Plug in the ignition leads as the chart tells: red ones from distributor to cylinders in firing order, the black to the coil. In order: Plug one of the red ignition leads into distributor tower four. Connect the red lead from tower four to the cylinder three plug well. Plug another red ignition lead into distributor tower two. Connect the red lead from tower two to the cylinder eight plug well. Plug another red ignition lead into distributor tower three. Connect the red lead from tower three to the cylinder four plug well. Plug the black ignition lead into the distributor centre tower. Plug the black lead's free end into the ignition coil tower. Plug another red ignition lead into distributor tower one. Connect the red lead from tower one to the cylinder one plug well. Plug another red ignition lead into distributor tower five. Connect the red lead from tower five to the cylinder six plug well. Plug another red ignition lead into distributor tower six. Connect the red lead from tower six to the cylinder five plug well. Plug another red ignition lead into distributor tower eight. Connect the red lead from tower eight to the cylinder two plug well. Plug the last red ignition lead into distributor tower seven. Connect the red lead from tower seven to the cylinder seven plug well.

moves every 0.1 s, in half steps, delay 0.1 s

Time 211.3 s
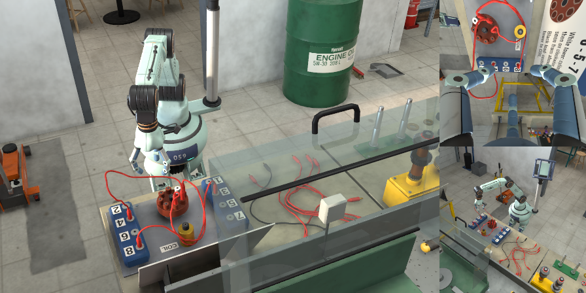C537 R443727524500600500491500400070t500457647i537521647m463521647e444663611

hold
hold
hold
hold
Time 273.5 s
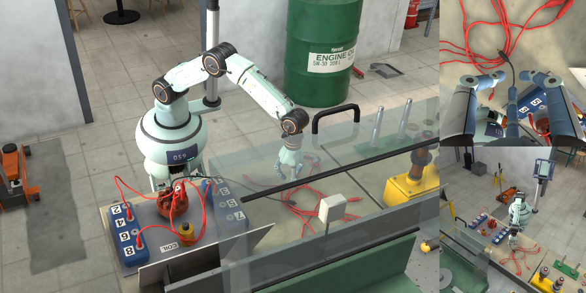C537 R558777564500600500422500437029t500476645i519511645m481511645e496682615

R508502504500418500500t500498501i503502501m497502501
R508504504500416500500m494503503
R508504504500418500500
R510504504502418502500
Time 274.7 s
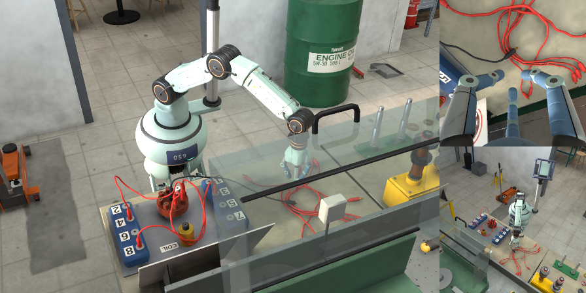C537 R564780567500600500584500445034t500475646i521513646m478512647e500684616

R506504506500420502500
R506504508500420502500
R506504508500418500500
R506504508500418500500
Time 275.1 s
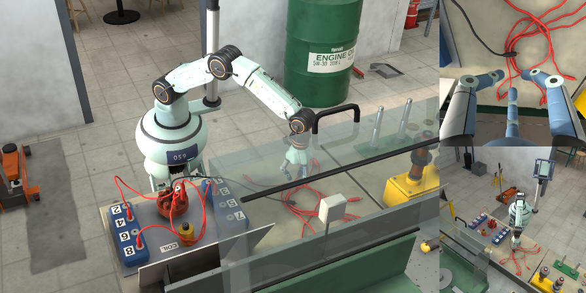C537 R566780569500600500600500504034t500475646i521513646m478512647e501685616

R504502506500418500500
R504502506500420500500
R504504508500418502500
R504504508500418502500
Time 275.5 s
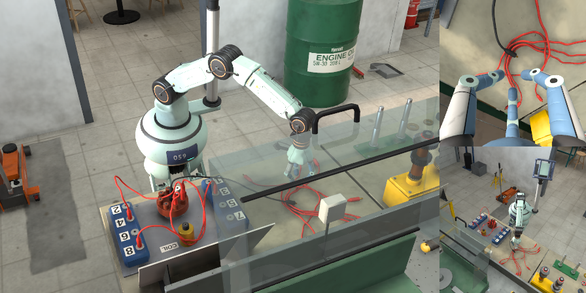C537 R567781570500600500579500562034t500475646i521513646m478512647e501685617

R504504508500418500500
R504504506500420502500
R506508506502420506500
R508516508503422514500
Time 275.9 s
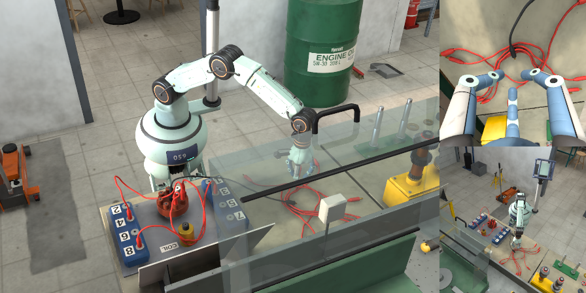C537 R568782572499600500528501596034t500475646i521513646m478512647e502686617

R516532509499430530500
R523546513496440546500
R523554515490450553500
R521552515486460551500
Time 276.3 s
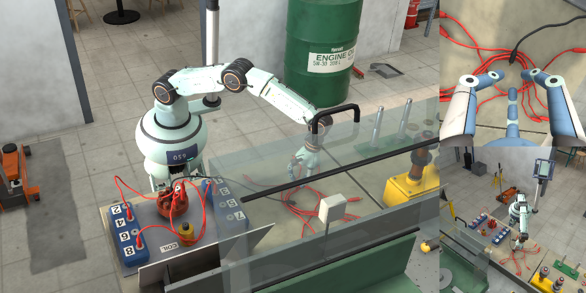C537 R571790574474596494477500597034t500475646i521513646m478512647e512700618

R517540513486470539500
R510530510487478529500
R504516504
R502506502496498504500
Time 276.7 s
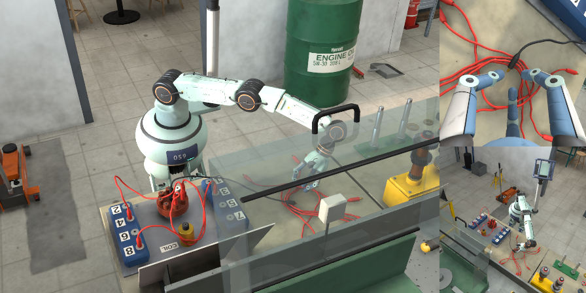C537 R573797576453585478457500590034t500475646i521513646m478512647e525725625

hold
hold
hold
R490510496502500498500
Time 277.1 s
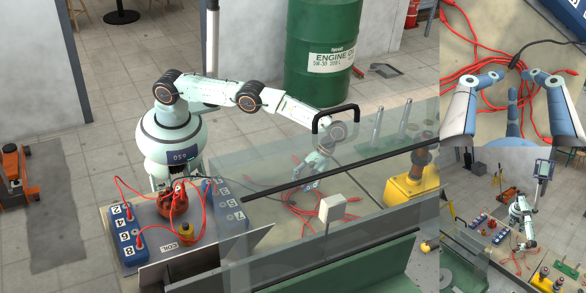C537 R573797576452585477457500590034t500475646i521513646m478512647e525727625

R478520493502500496500
R469528489502500494500
R465534490504500494500
R465538490504502494500
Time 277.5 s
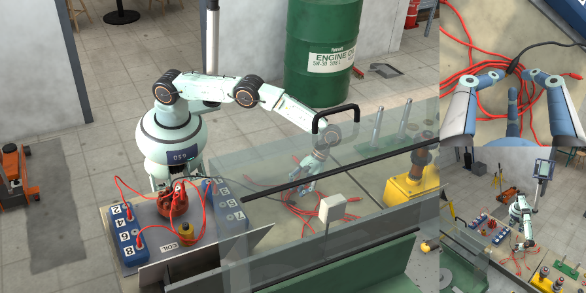C537 R568802574455587478457501590034t500475646i521513646m478512647e523720623

R469538489504502494500
R476534491
R484528493
R490522496
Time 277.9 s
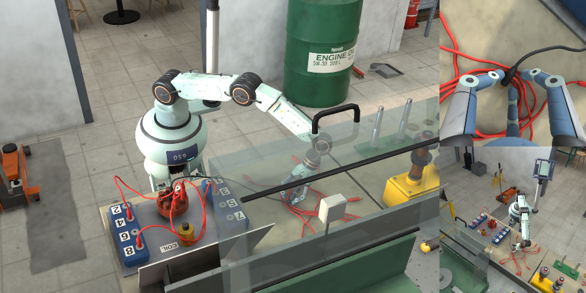C537 R562810572457588480458500591034t500475646i521513646m478512647e520715620

R492516496
R496508498
hold
hold
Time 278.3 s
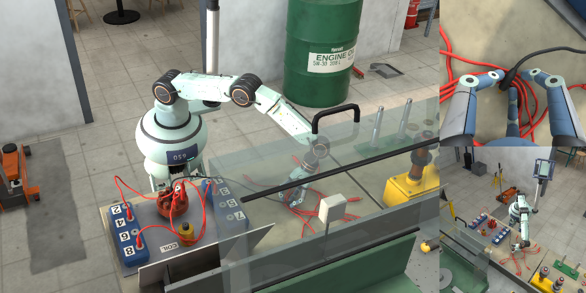C537 R561813572458588480457500590033t500475646i521513646m479512646e520716619

Rt500504500i497498500m503498500
Rm504498500
Rt500504500
Rt500505500i497498500m504498500
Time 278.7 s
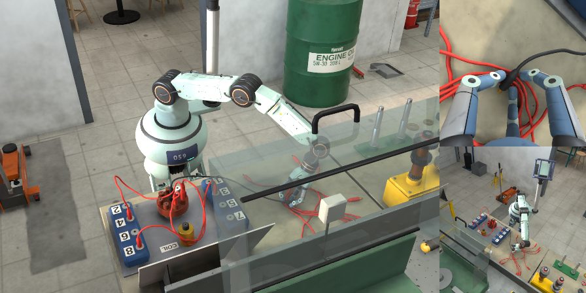C537 R561813572458588480457500591028t500478646i519511646m481511646e520716619

Ri497498500m504497500
Rt500502500i497498500m504497500
Rt500499500i501500500m504497500
Rm505497500
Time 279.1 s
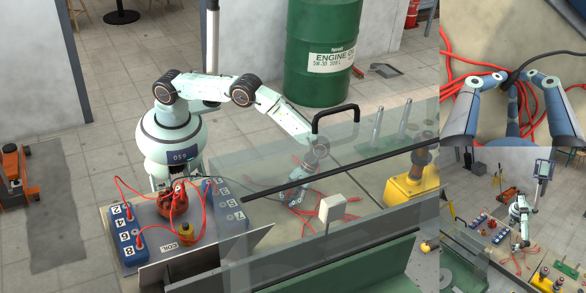C537 R561813572458588480457500591023t500481647i517510647m484509647e520716619

Rm506497500
Rt500504498i495498498m505497497
Rt500515493i482490491m517490489
Rt500524487i472484482m527484478
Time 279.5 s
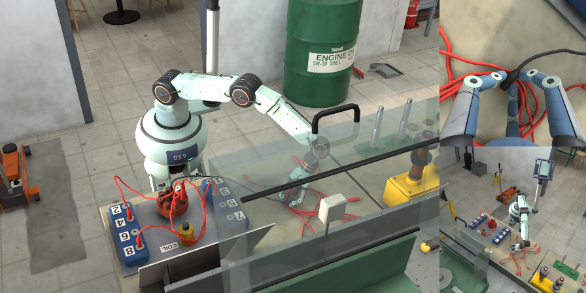C537 R561813572458588480457500591020t500480646i517510646m488508647e520716619

Rt500527485i472483479m529482475
Rm525483478
Ri480486484m520484482
hold
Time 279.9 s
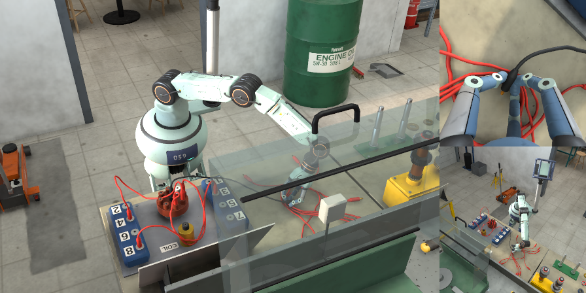C537 R561813572458588480457500591008t500481646i507506641m497507642e520716619

hold
hold
hold
R500474500
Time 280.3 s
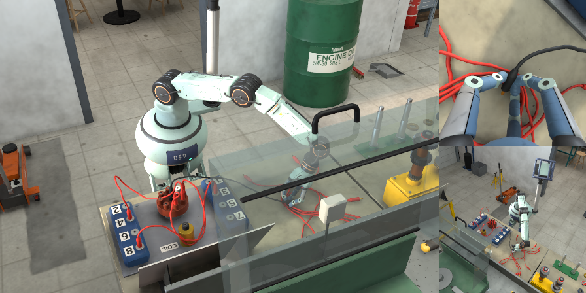C537 R561813572458588480457500590008t500482646i507506641m497507642e520716619

R498442498502504496500
R496410494503512488500
R494386490507518484500
R491374488509526478500
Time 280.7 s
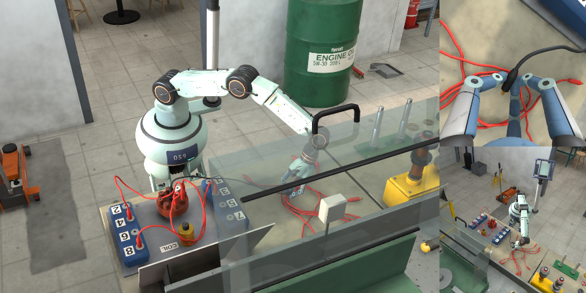C537 R560798571462591484463501593008t500482646i507506641m497507642e516707619

R489374486509534472500
R487380485507542472500
R485386483505546476500
R481402483501550482500
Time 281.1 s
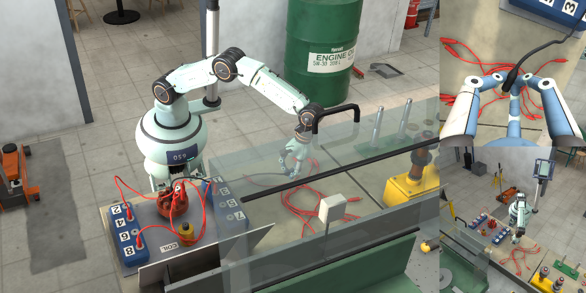C537 R559771568479598497490501599008t500482646i507506641m497507642e504688618

R481410485499552488500
R481420487500552490500
R479426485500554492500
R479430485498554494500
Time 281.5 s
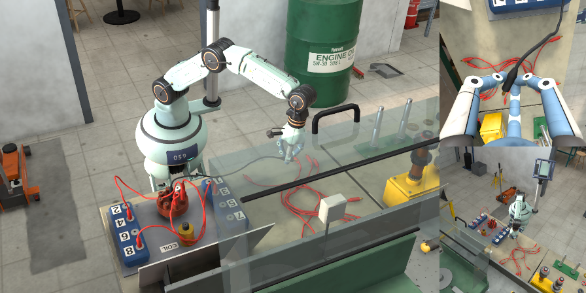C537 R555752565489599503529500596008t500482646i507506641m497508642e495679618

R479432485498554494500
R477434485498554496500
R475436483498554496500
R471446481498554498500
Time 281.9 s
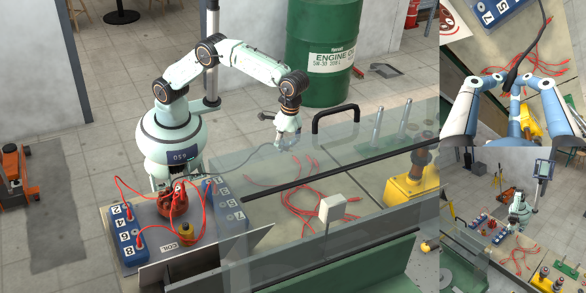C537 R550737562495600505566500576008t500482646i507506641m497508642e490674618

R465454478500554500500
R459466472502554502500
R452476468504552502500
R446488464506552502500
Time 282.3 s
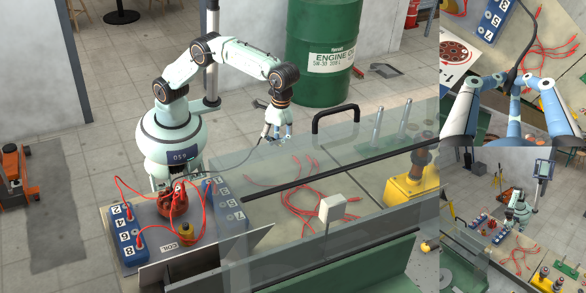C537 R542728556497600507591500542008t500482646i507506641m497508642e485672616

R442496461508552502500
R438502459510554502500
R438504459510554502500
R436504461510552500500
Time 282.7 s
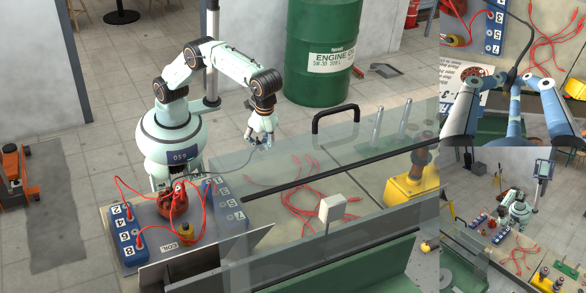C537 R529727548500599514600499503008t500482646i507506641m497508642e480673611

R434504459510552500500
R434504461510552498500
R434504461510552496500
R434506461512552495500
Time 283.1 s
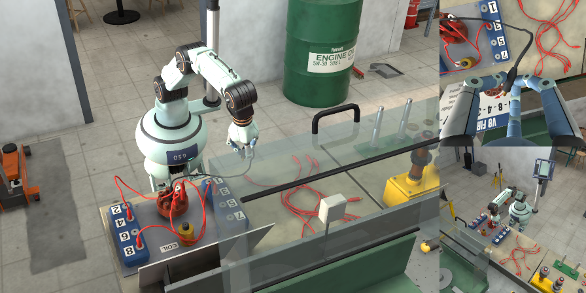C537 R515728539509598520593499463008t500482646i507506641m497508642e472675605

R432512463512552493500
R430522465514550489500
R426530469515548485500
R425542473515548481500
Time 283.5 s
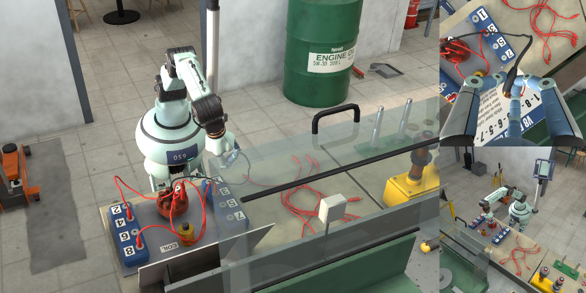C537 R500731531524594524571500430008t500482646i507506641m497508642e463675600

R423550478515546479500
R421560482515544475500
R423566486515542471500
R425568487512540467500
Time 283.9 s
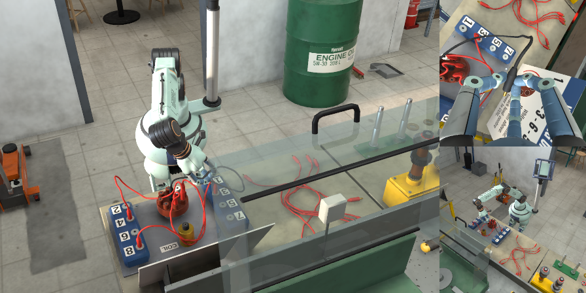C537 R483743526548585523543500410008t500482646i507506641m497508642e450675598

R429568489512538463500
R440566491510532459500
R450564492508528456500m519482482
R464560496508522454500
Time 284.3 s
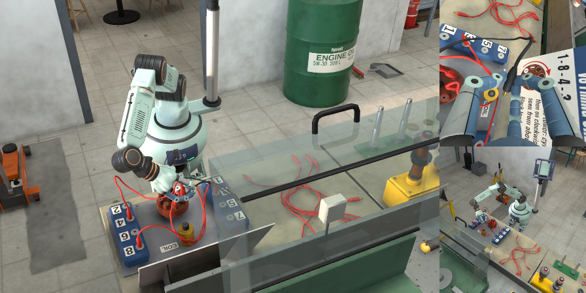C537 R470757523575564513517500401008t500482646i507506641m497508642e437679594

R476556497506514450500
R484560499504510452500
R490568498502508458500
R496562500501504470500
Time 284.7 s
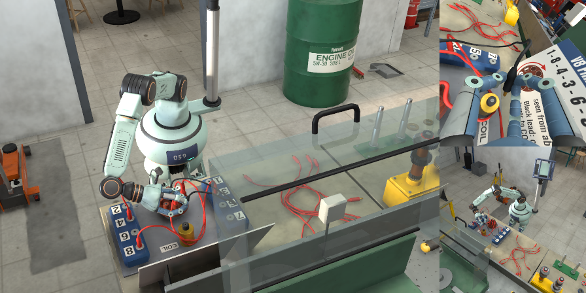C537 R465770522594533506506500400008t500482646i507506641m497508642e426693586

R498552500501502480500
R500530502
R500510500500500498500
hold
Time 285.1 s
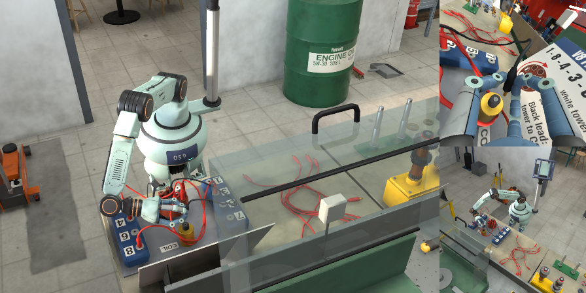C537 R464778522598521504505500400008t500482646i507506641m497508642e422706581

hold
hold
hold
hold
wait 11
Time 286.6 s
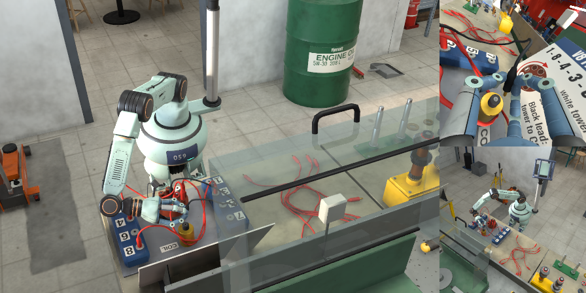C537 R464778522598521505505500400008t500482646i507506641m497508642e422707580

hold
hold
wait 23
R500506504t500524487i482488486m517483484
R498514508t500521489i485490490m514485488
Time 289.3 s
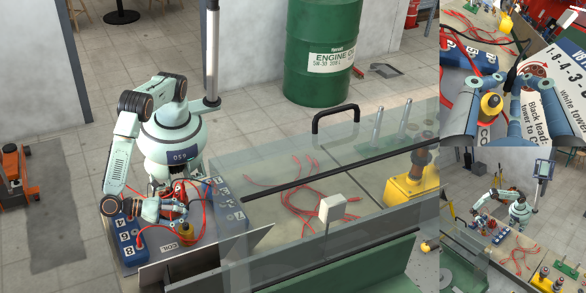C537 R464778522598521505505500400008t500482646i507506641m497508642e422707580

R496520510t500519491i488491492m512486490
R496522508t500517492i490492494m510487492
R500522506t500516492i491493494m509488492
R502522504t500516493m508488493
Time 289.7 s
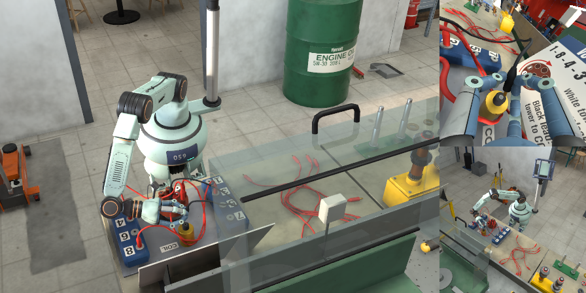C537 R464782524598521505505500400009t500481646i508506642m497508642e422708580

R504518502t500515493i492494495m508489493
R504512498i493494495
R500504494t500515493
R492502492t500514493i493494496m507489494
